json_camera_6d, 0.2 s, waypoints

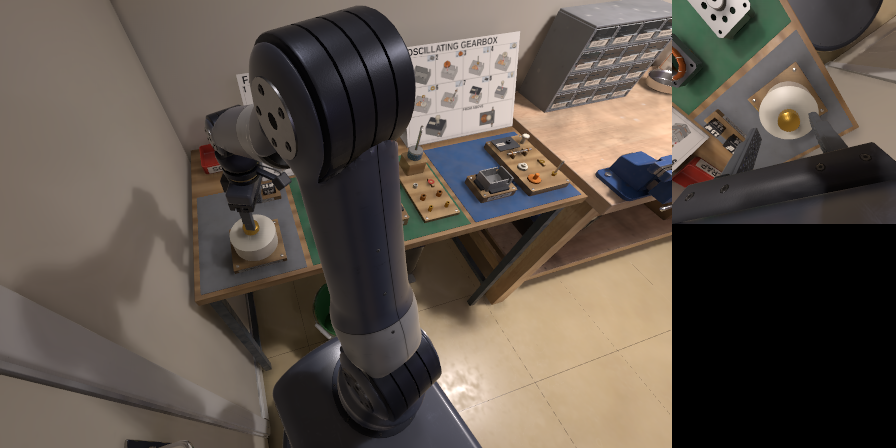R -186 -28 691, -6 57 82, -5 82 -57, 67. Base. Camera 677, 0 -60 -80
{"arm": {"position": [-0.186, -0.028, 0.691], "rotation": [0.997, 0.077, 0.018, -0.053, 0.821, -0.569], "gripper": 0.067}, "base": [0.000, 0.000, 0.000]}

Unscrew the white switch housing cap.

{"arm": {"position": [-0.204, -0.026, 0.697], "rotation": [1.000, -0.002, -0.002, 0.001, 0.797, -0.604], "gripper": 0.067}, "base": [0.001, 0.000, 0.000]}
